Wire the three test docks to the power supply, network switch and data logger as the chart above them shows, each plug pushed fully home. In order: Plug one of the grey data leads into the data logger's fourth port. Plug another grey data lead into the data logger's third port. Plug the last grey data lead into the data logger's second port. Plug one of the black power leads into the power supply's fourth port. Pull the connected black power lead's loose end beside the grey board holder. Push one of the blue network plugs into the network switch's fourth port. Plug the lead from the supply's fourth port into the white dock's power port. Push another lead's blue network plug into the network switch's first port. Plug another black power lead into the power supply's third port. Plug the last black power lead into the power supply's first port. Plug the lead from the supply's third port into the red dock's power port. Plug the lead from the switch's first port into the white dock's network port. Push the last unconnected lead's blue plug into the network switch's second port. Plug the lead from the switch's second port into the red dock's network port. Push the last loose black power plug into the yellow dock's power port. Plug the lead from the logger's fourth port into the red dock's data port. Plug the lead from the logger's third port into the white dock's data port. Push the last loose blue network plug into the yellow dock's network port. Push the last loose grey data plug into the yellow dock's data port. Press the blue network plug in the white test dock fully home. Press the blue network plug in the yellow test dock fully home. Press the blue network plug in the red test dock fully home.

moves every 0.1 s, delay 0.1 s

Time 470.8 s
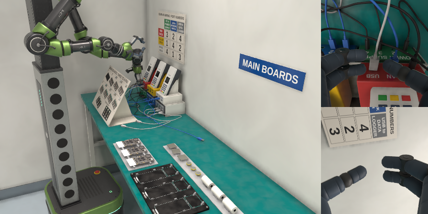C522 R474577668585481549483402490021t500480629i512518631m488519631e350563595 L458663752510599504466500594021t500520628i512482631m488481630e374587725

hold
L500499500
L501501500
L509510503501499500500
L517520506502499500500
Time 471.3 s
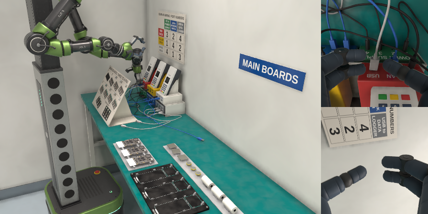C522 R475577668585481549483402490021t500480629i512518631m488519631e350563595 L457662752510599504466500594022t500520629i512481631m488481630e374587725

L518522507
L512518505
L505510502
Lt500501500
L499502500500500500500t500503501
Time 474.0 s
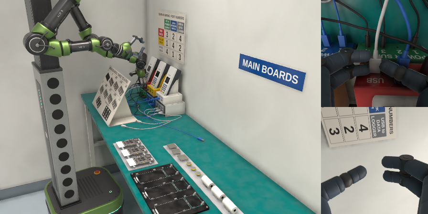C522 R474577668585480549483402490021t500480629i512518631m488519631e350563595 L463670753509600503465500594010t500515627i512487630m488488631e385584727

L499499500
L498499499
hold
hold
hold
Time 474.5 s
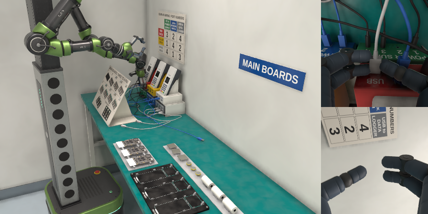C522 R475577668585481549483402490021t500480629i512518631m488519631e350563595 L463670753510599503465500594010t500515627i512488630m488488630e383584727

Lt500491495i500508496m500508496
Lt500497499i500503499m500503499
Lt500501500i500499500m500499500
Lt500502500i500498500m500498500
Lt500503499i500497499m500497499
Lt500503499i500497499m500496499
hold
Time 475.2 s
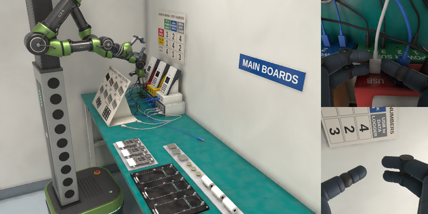C522 R475577668585481549483402490021t500480629i512518631m488519631e350563595 L463670753510599503465500594015t500518628i512485630m488486631e383584727

Lm500497500
L498499500
L496495499t500501501
L492490497
L487483495t500500501i500498500m500498500
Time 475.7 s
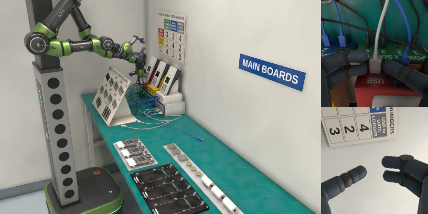C522 R475577668585481549483402490021t500480629i512518631m488519631e350563595 L463669753510599503465500594019t500520627i512483630m488483630e382585726

L483479493t500499501i500498501
L486482494t500500501i500498501
Lt500500501
Lt500501501
hold
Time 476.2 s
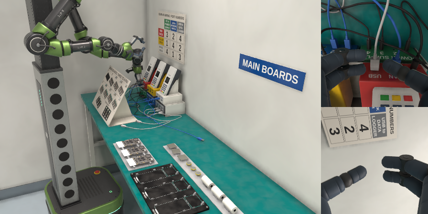C522 R474577668585481549483402490021t500480629i512518631m488519631e350563595 L458663751510599503465500594022t500520629i512481630m488481630e375587725

hold
hold
L487487503497488497500
L474475508494476495500
L465467516492464492500
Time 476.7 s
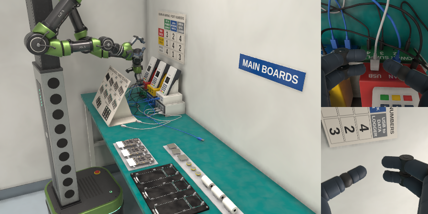C522 R475577668585481549483402490021t500480629i512518631m488519631e350563595 L458662751510599503465501594022t500520629i512481630m488481630e374587725

L464468523492459490500
L468474528493457489500
L473481529494457489500
L480492524496462490500
L486500518497469491500
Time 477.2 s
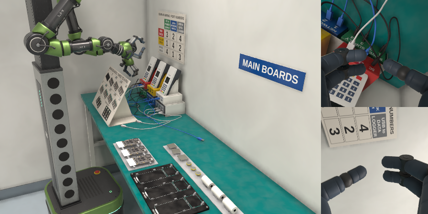C522 R474577668585481549483402490021t500480629i512518631m488519631e350563595 L444650760524597502420518558022t500520629i512481630m488481630e362590726

L492504510499481494500
hold
L498501501500497500500
hold
hold
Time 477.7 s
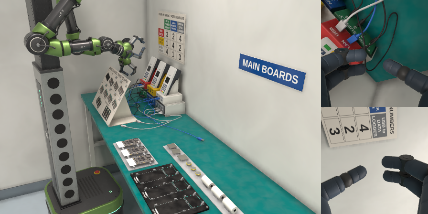C522 R474577668585481549483402490021t500480629i512518631m488519631e350563595 L441650765531595508409527533022t500520629i512481630m488481630e358590726

L500500499500500500500
hold
hold
B500499500
B500495499
B500489499
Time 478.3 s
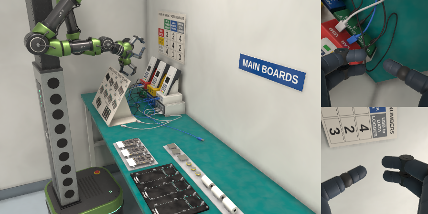C522 R474577668585481549483402490021t500480629i512518631m488519631e350563595 L441650765530595508409526532022t500520629i512481630m488481630e359590726

L500499499 B500483498
B500477497
B500471496
B500465496
B500460496
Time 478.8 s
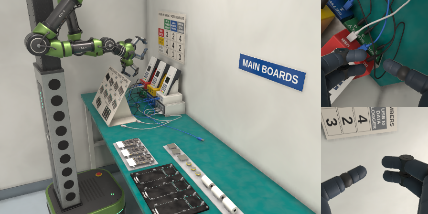C522 R478577661585481548483402491021t500480629i512518631m488519631e354563587 L445650758530595507409527533022t500520629i512481630m488481630e364590718

B500455495
B500450494
B500446494
B500442494
B500438493
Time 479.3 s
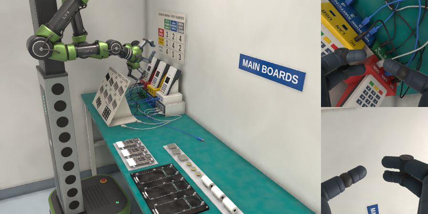C522 R491577637586481547483402491021t500480629i512518631m488519631e366563567 L460650735531595507410526535022t500520629i512481630m488481630e377590698

B500435492
B499432492
B499430492
B500428492
B500428492
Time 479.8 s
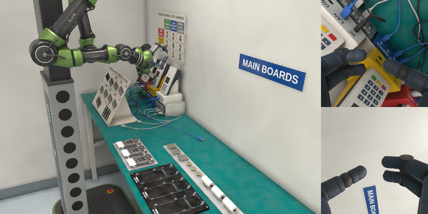C522 R508577605588481544483402491021t500480629i512518631m488519631e380563539 L480650703531595506411526537022t500520629i512481630m488481630e396590669

B500427491
B499427491
B500427491
B500427492
B500428492
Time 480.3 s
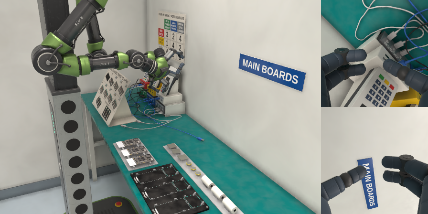C522 R526577568589481542483402492021t500480629i512518631m488519631e396563506 L501650668531595505412526540022t500520629i512481630m488481630e415590636

B499431492
B499434492
B500436493
B500439493
B500443494
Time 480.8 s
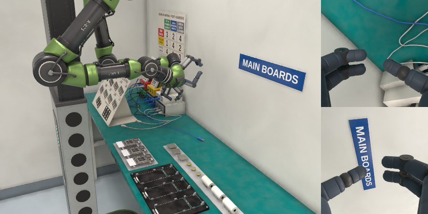C522 R540577537590481539482402492021t500480629i512518631m488519631e410563475 L517650636531595505413526542022t500520629i512481630m488481630e433590605

B500447494
B500451494
B500456495
B500461496
B500467496
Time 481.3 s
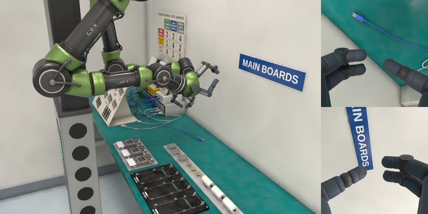C522 R553577507591481537482402492021t500480629i512518631m488519631e420563452 L532650607531595504414526544022t500520629i512481630m488481630e445590581

B500473496
B500479497
B500484499
B500490499
hold
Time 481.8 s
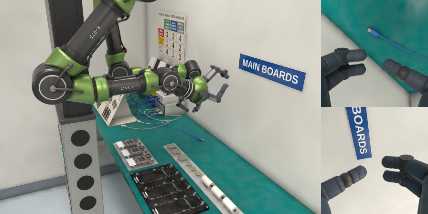C522 R558577494591481536482402493021t500480629i512518631m488519631e424563440 L538650595531595503415526545022t500520629i512481630m488481630e451590568

hold
hold
hold
hold
hold
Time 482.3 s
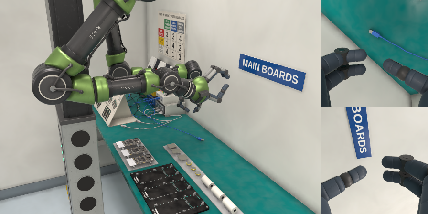C522 R558577493591481536482402493021t500480629i512518631m488519631e425563439 L539650594531595503415526545022t500520629i512481630m488481630e452590568

L497500501500499500500
L485502510500492499500
L471506522500484498500
L457511533500478499500
L450514540499476501500
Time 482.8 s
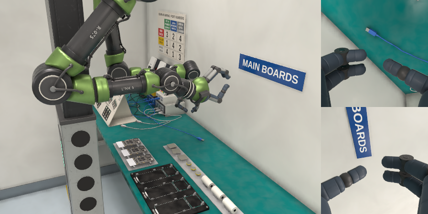C522 R558577493591481536482402493021t500480629i512518631m488519631e425563439 L535651596531595505412527539022t500520629i512481630m488481630e449590567

L446517542499476503500
L446518543498476505500
L446519543498477506500
L447519543497478506500
L447520543497478506500
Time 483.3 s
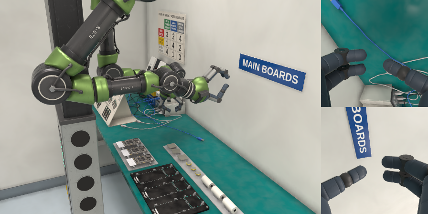C522 R558577493591481536482402493021t500480629i512518631m488519631e425563439 L515657612526596512404525510022t500520629i512481630m488481630e441591565

L447520543496478506500
L447521543496478506500
L447521543495478506500
L447522543495477507500
L448523543493476507500
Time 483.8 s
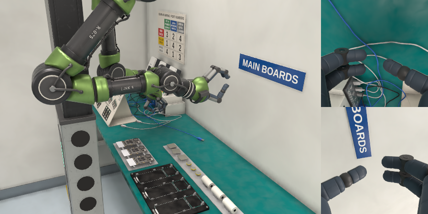C522 R558577493591481536482402493021t500480629i512518631m488519631e425563439 L491667631513598512405516474022t500520629i512481630m488481630e443591567

L450523542493476507500
L452524540492476506500
L459523534493477505500
L468521527494479504500
L481514516496485503500
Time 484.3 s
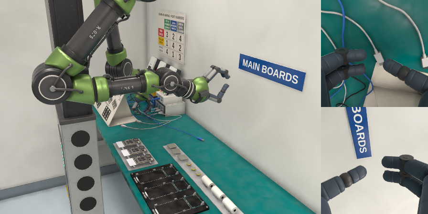C522 R558577493591481536482402493021t500480629i512518631m488519631e425563439 L469677648502600504419504442022t500520629i512481630m488481630e450589583

hold
hold
hold
hold
hold
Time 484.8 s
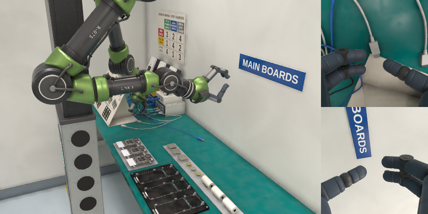C522 R558577493591481536482402493021t500480629i512518631m488519631e425563439 L465681652500600500427500432022t500520629i512481630m488481630e451587591

hold
hold
L500500499
hold
hold
L502516498500493499500t500502500i500498500m500498500
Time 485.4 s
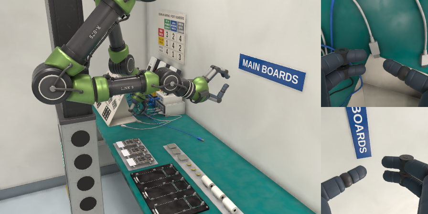C522 R558577493591481536482402493021t500480629i512518631m488519631e425563439 L465681652499600500427500432022t500520629i512481630m488481630e451587591

L504530497500487499500
L504536497500487499500
L503530499
L501518499
L500508499500499500500
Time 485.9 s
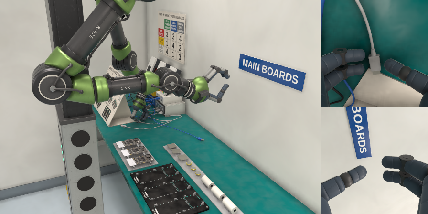C522 R558577493591481536482402493021t500480629i512518631m488519631e425563439 L466692651500600500436500423026t500522629i512479631m488479630e454584599

hold
hold
Lt500500501
hold
Lt500496501i500505500m500505500
hold
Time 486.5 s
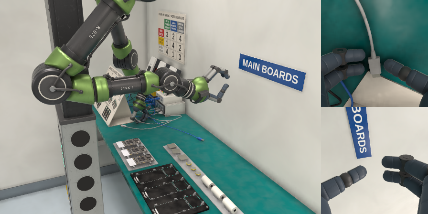C522 R558577493591481536482402493021t500480629i512518631m488519631e425563439 L466693651500600500436500423025t500522629i512479631m488479630e455583602

Li500505500
Lt500496500i500505500m500505500
Lt500495500i500505500m500505500
Li500505500
Lt500496500i500505500m500505500
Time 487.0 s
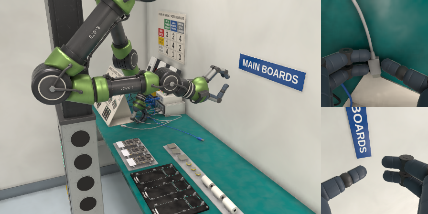C522 R558577493591481536482402493021t500480629i512518631m488519631e425563439 L466693651500600500436500423013t500517629i512487631m488486630e455583601

Lt500501500i500505500m500502500
Lt500499499i500501499m500501499
Lt500496498i500502498m500502498
hold
Lm500502499
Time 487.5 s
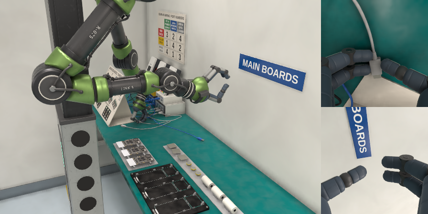C522 R558577493591481536482402493021t500480629i512518631m488519631e425563439 L466693651500600500436500423011t500516628i512489630m488488630e455583602

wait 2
Lt500495498i500503498m500504498
Lt500494498i500504498
hold
L500499500
hold
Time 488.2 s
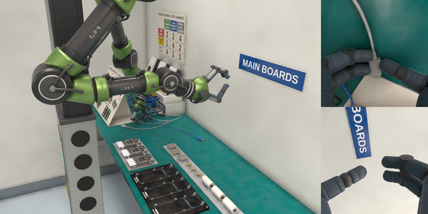C522 R558577493591481536482402493021t500480629i512518631m488519631e425563439 L466693651500600500436500423009t500515628i512489630m488488630e455583601

L500498500
L500496500
L500493500
L500487500
L500481499
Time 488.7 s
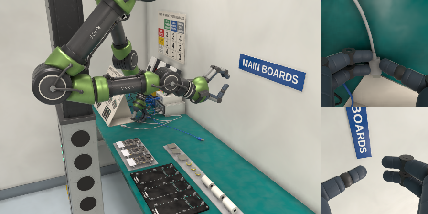C522 R558577493591481536482402493021t500480629i512518631m488519631e425563439 L466692651500600500436500423009t500515628i512489630m488488630e454583600

L500476498
L500473498
L500474499
L500478500
L499486499
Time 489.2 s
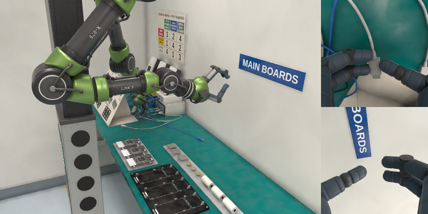C522 R558577493591481536482402493021t500480629i512518631m488519631e425563439 L466683651500600500436500423009t500515628i512489630m488488630e452586593

hold
hold
hold
L505508493500499500500
L510518487500497500500
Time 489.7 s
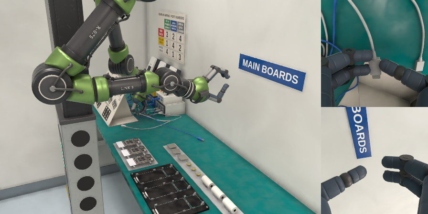C522 R558577493591481536482402493021t500480629i512518631m488519631e425563439 L466679651500600500436500423009t500515628i512489630m488488630e451587591

L513526482
L512529483500497500500
L509527488
L505522493500498500500
L503513497
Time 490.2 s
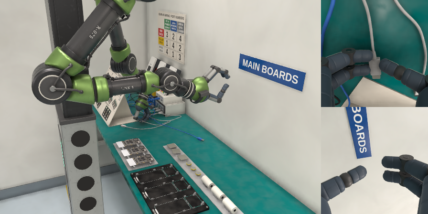C522 R558577493591481536482402493021t500480629i512518631m488519631e425563439 L470690645500600500439500421009t500515628i512489630m488488630e453586593

hold
L500501499
hold
hold
hold
